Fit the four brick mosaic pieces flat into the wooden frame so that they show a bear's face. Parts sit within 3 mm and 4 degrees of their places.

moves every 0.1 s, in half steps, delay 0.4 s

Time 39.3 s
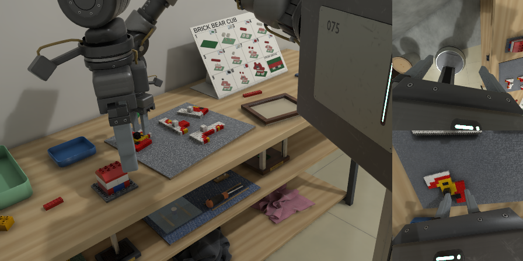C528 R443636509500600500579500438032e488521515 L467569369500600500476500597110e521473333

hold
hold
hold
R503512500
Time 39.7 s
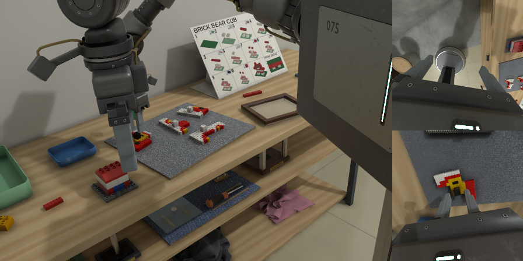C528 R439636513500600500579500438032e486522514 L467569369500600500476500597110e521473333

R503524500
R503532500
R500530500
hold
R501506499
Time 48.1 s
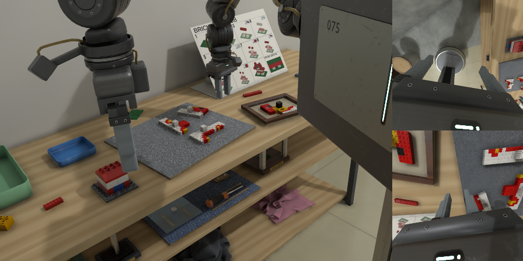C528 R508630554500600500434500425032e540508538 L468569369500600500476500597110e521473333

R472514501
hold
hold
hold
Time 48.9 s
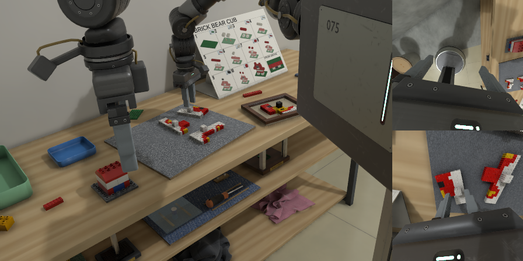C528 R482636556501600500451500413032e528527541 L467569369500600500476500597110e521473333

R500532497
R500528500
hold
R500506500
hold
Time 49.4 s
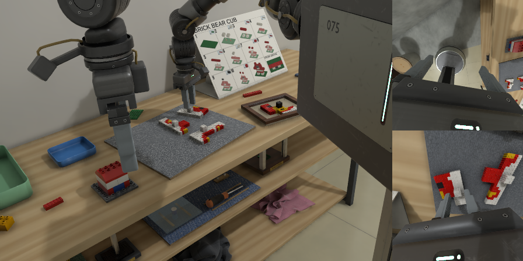C528 R481639555500600500451500413032e527529541 L467569369500600500476500597110e521473333

hold
hold
R500500500500500500468
hold
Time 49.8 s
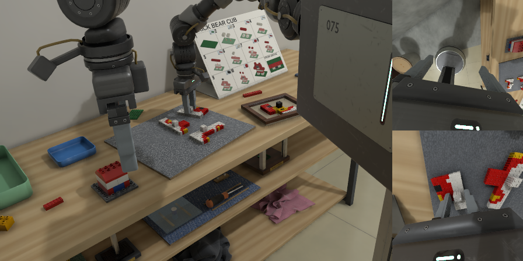C528 R481642555500600500451500413032e527532541 L467569369500600500476500597110e521473333

hold
hold
hold
hold
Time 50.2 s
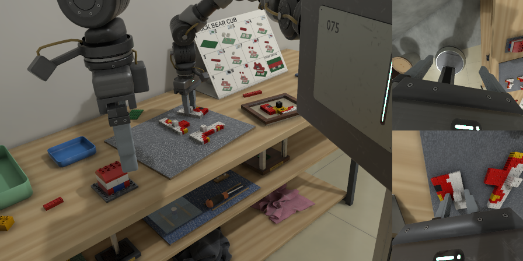C528 R481642555500600500451500413025e527532541 L467569369500600500476500597110e521473333

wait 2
R499490499
R501478499500498500500
R507454499500494500500
R518438500500486500500
R543442500500468500500
R569460500500448500500
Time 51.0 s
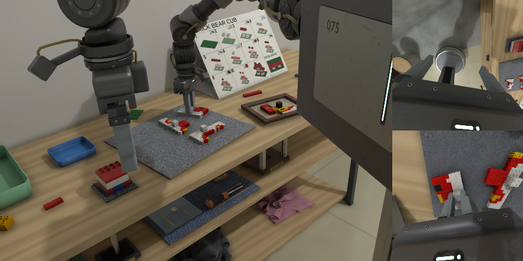C528 R481642555500600500451500413015e527532541 L467569369500600500476500597110e521473333

R596480500500428500500
R610492501499418501500e527430482
R618498500499412501500e522444483
R619500501500410500500
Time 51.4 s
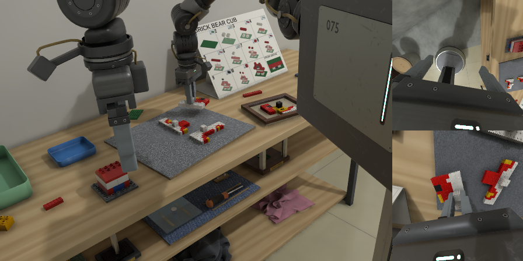C528 R484632556500600500460500408015e529521540 L467569369500600500476500597110e521473333

R618498500500410500500
R619498501500410500500
R619500501500410500500
R619500501501410499500
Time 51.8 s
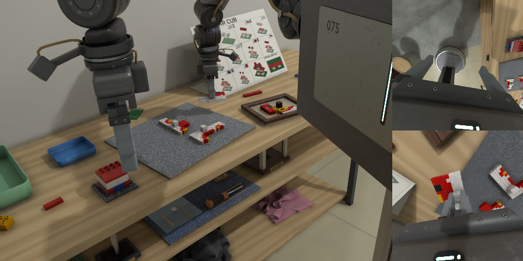C528 R504630556500600500511500401015e535507537 L467569369500600500476500597110e521473333

R618500500501410499500
R616498501501410499500
R616498501499410499500
R617500503499410499500
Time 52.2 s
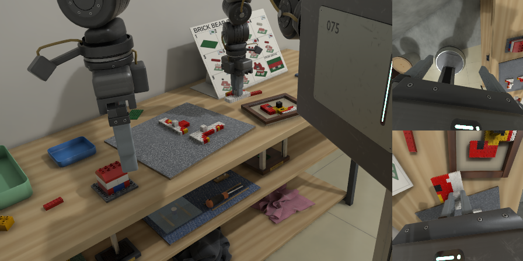C528 R527630556499600500565500424015e539501535 L467569369500600500476500597110e521473333

R616504501500410500500
R608510501500416500500
R589514501500432500500
R564514500500450500500
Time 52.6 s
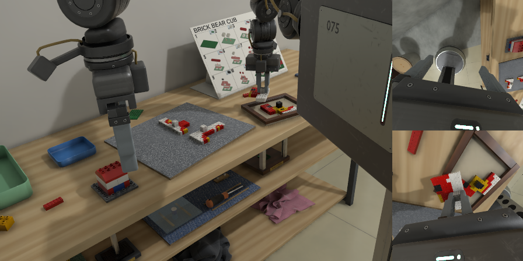C528 R550630557500600500597500474015e542501535 L467569369500600500476500597110e521473333

R534510499500472500500
R516506500
hold
hold
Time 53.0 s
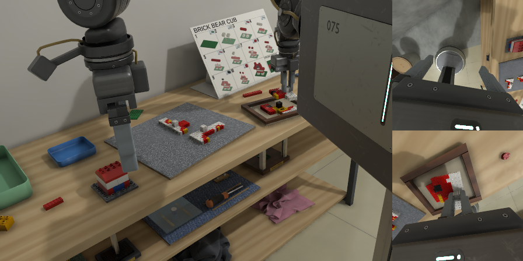C528 R570632557500600500596500529015e545507538 L468569369500600500476500597110e521473333

hold
R500502500
R500506500
R500510500500498500500
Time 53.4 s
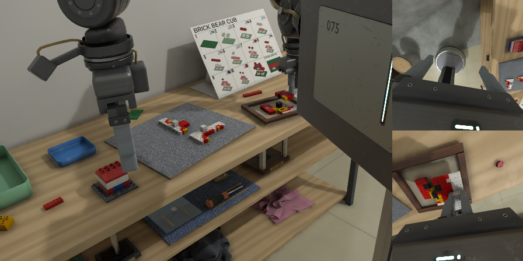C528 R575633558500600500592500540015e546510540 L467569369500600500476500597110e521473333

R500512500
R501512499
R500512497
R500512497
R500512500
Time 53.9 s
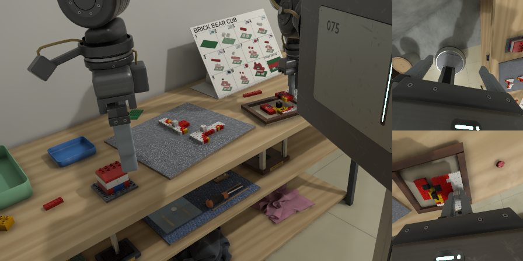C528 R575634558500600500591500540015e546511540 L467569369500600500476500597110e521473333

R500510500
R500510500
R500512500
R500512500
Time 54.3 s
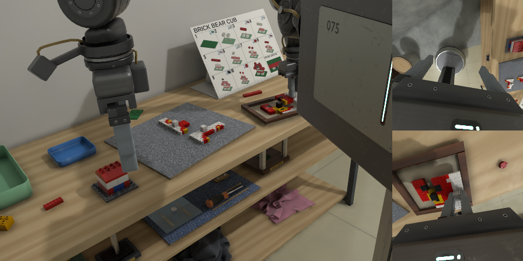C528 R575637557500600500591500541015e546514541 L467569369500600500476500597110e521473333

R500512500
R500510500
R500512500
R501512499
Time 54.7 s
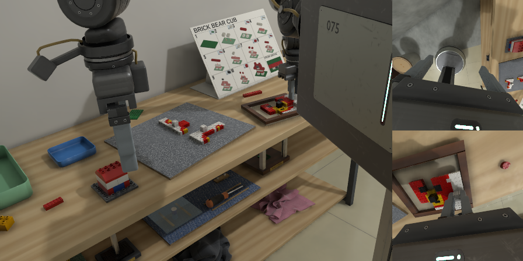C528 R575639558500600500591500541015e546516541 L467569369500600500476500597110e521473333

R500510497
hold
hold
R500502500500500500517
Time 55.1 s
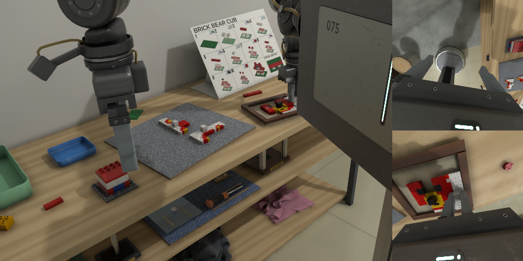C528 R575641558500600500591500541015e545518542 L467569369500600500476500597110e521473333

hold
hold
hold
hold
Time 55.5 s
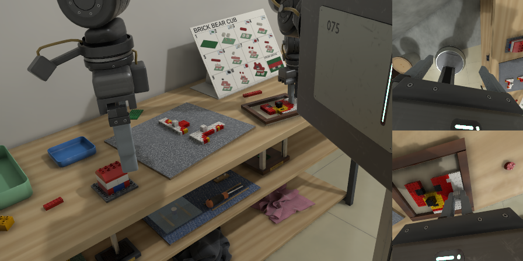C528 R575642557500600500591500541015e545519542 L467569368500600500476500597110e521473333

hold
R500490500
R499476499
R488452492
R470436484500498500500
R439442471500494500500
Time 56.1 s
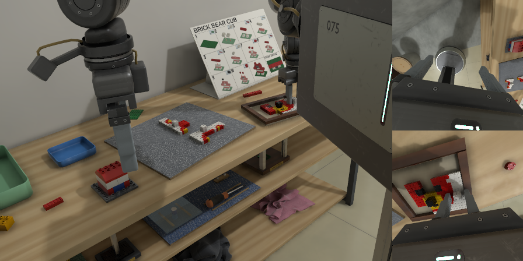C528 R575643557500600500591500541032e545520542 L467569369500600500476500597110e521473333

R410462456500492500500
R389482444500490500500
R377494440500490500500
R373500439499488501500
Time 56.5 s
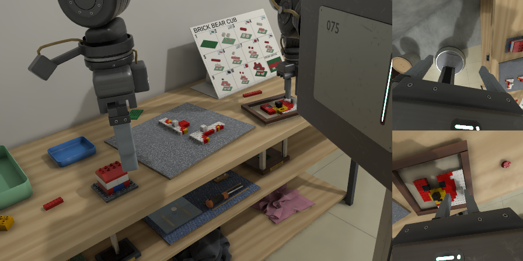C528 R573635556500600500591500541032e545511540 L468569369500600500476500597110e521473333

R372500437499488501500
R373498439500488500500
R371500436500488500500
R370500439500488500500
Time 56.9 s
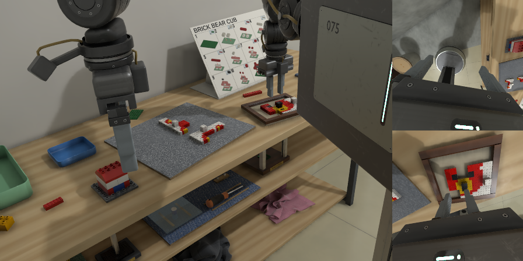C528 R553630547500600501588500547032e538500534 L467569369500600500476500597110e521473333

R370502439499490501500
R370508439499490501500e447522494
R376516439499490501500e445536498
R394526447499490501500e449548503
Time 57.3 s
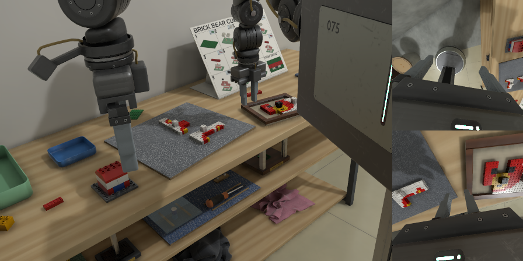C528 R529630534500600501585499553032e530497531 L468569369500600500476500597110e521473333

R415528458499492501500
R448522474
R474514486
hold
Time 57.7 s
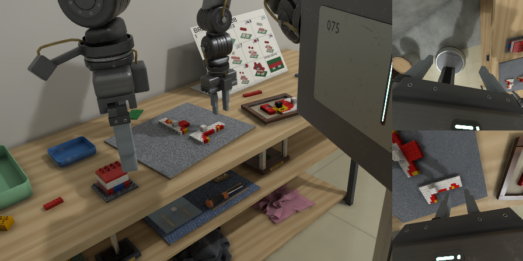C528 R505632523500600500581500559032e520501529 L467569369500600500476500597110e521473333

hold
hold
hold
R499512501500498500500
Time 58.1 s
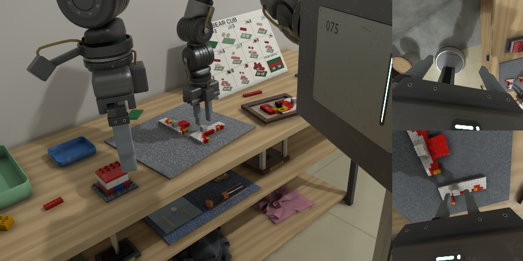C528 R493636517500600500579500562032e514509530 L467569369500600500476500597110e521473333

R497526500
R500532500
R500528500
R500518500
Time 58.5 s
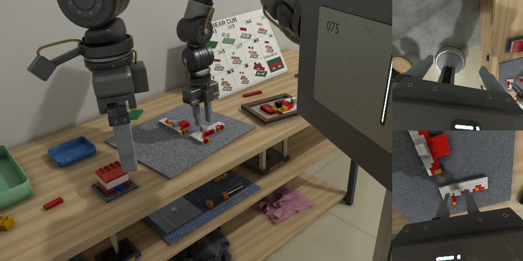C528 R493636516500600500578500562032e514509530 L467569369500600500476500597110e521473333

hold
hold
R501498499
hold
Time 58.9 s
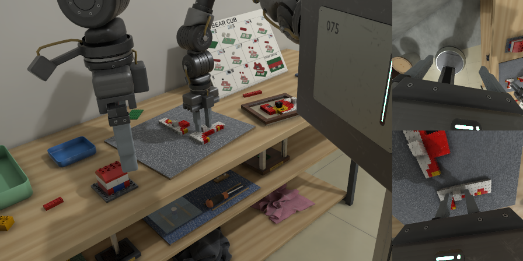C528 R493642517500600500578500563032e514515532 L467569369500600500476500597110e521473333

R500500500500500500468
R500500500
hold
hold
hold
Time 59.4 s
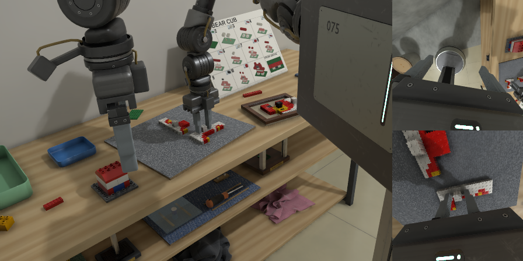C528 R493642516500600500578500563032e514516533 L467569369500600500476500597110e521473333

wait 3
R500490500
R501476501
R508454503500496500500
R519438507500486500500
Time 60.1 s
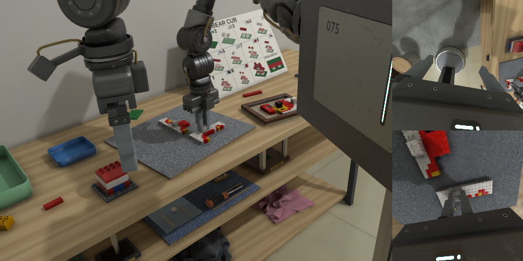C528 R493642516500600500578500563015e514516533 L467569369500600500476500597110e521473333

R547444523500466500500
R577460539500446500500e535438485
R604482554500428500500e541456495
R620494562500416500500
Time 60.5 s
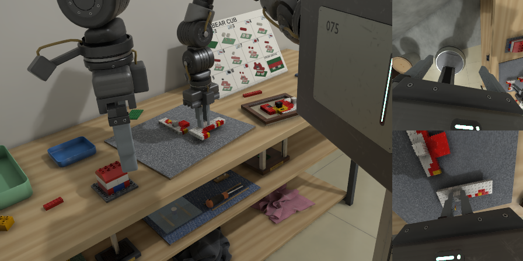C528 R494637517500600500577500564015e514511531 L467569369500600500476500597110e521473333

R628500566500410500500
R632500567501408499500
R628504566501410499500
R622508562501414499500
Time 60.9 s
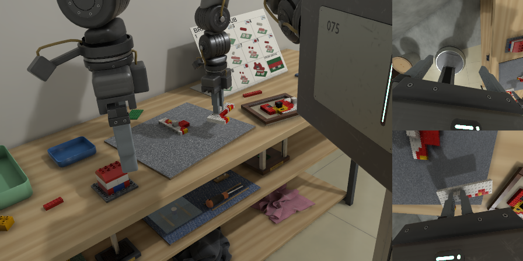C528 R509630525500600500548500588015e521499528 L467569368500600500476500597110e521473333

R599514551500430500500
R572516535500450500500
R540512518501472499500
R517506507501488499500
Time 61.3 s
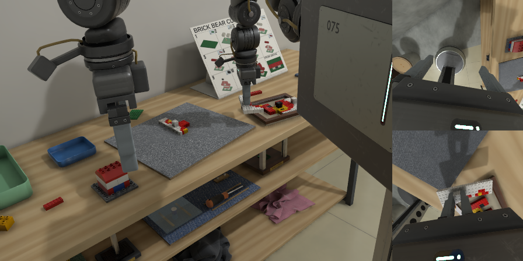C528 R533631538500600500489500599015e530498531 L467569369500600500476500597110e521473333

hold
R500500500
hold
hold
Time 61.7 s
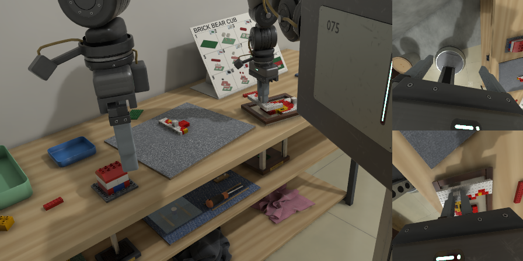C528 R545633544500600500460500592015e533502534 L467569369500600500476500597110e521473333

hold
R501502499
R501506499500498500500
R501510499
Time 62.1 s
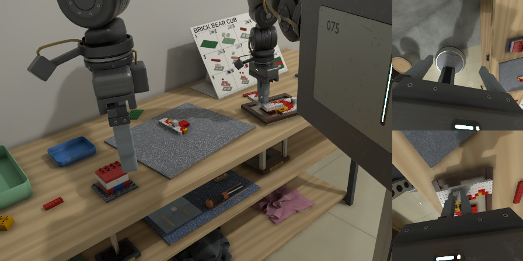C528 R546633545500600500460500592015e533503534 L467569369500600500476500597110e521473333

R500512500
R500512500
R500512500
R501510499
R501510499
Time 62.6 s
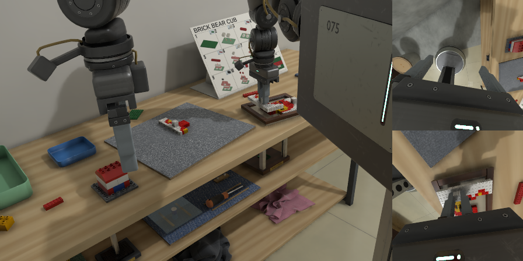C528 R546634545500600500459500591015e533504535 L467569369500600500476500597110e521473333

R500510500
R500512500
R500512500
R500512500
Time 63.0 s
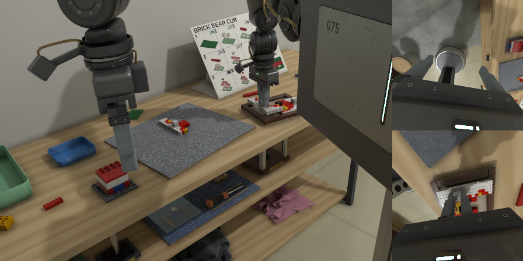C528 R546637545500600500459500591015e533506536 L467569369500600500476500597110e521473333

R500510500
R500510500
R501510499
R500512497
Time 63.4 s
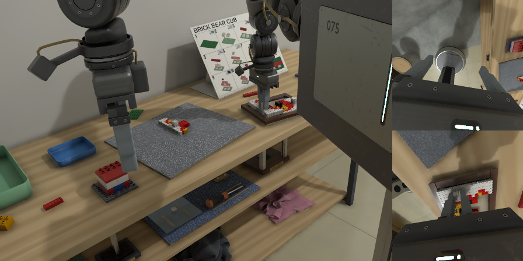C528 R546639545500600500459500591015e533508537 L467569369500600500476500597110e521473333

R500510497
R500504500
hold
hold
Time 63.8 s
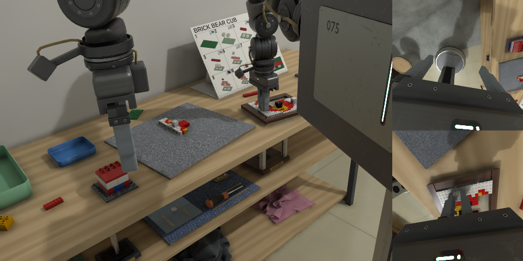C528 R546641545500600500459500591015e533510538 L467569369500600500476500597110e521473333

R500502500500500500517
hold
hold
hold
hold
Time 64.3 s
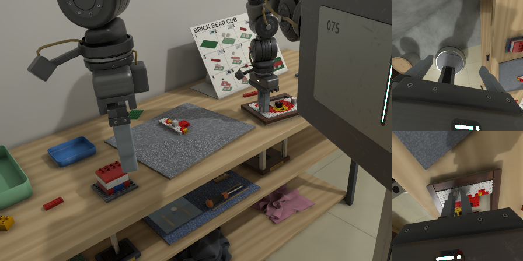C528 R546642544500600500459500591015e533511538 L467569369500600500476500597110e521473333

hold
R500488500
R497476500
R486452496500498500500
R469438493
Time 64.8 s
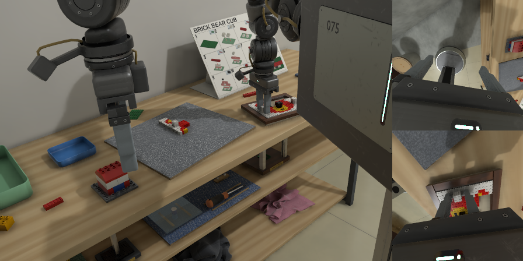C528 R546643545500600500459500591032e533512538 L467569369500600500476500597110e521473333

R434442486500494500500
R403460482500490500500
R378482477500488500500
R365494475500486500500e454494482
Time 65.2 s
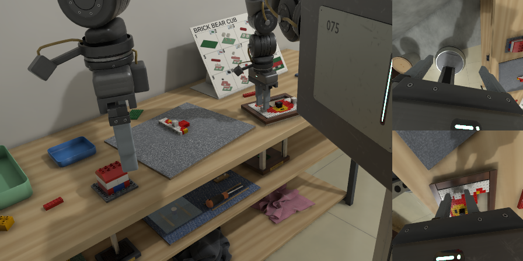C528 R544637544500600500458500591032e533507536 L467569369500600500476500597110e521473333

R363500475500486500500e450506486
R361498473500486500500e448512487
R358498473499486501500e450518489
R361502473499486501500
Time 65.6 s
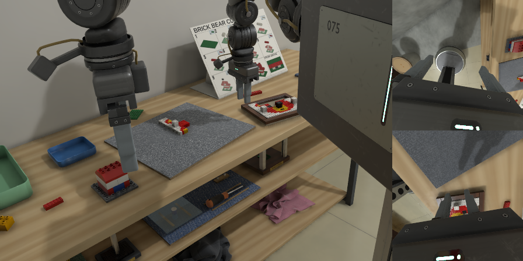C528 R525630540500600500453500588032e529498531 L467569368500600500476500597110e521473333

R363510475500488500500
R367518474501488501500
R382524476501488501500e436548488
R408528480499490501500e441544485
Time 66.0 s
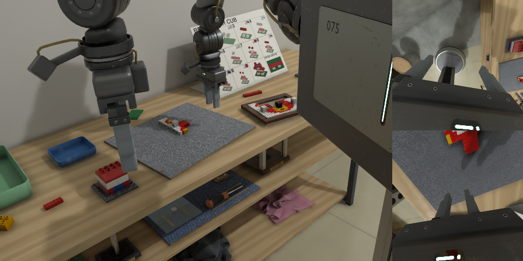C528 R499630535500600500445500583032e519500528 L467569369500600500476500597110e521473333

R444522488e461530489
R472512493e482518495
R490504498
hold
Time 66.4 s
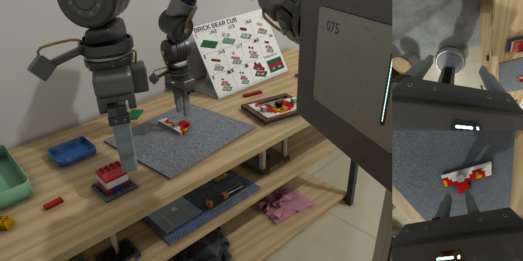C528 R475634531501600500438500579032e507508526 L467569369500600500476500597110e521473333

hold
hold
hold
hold
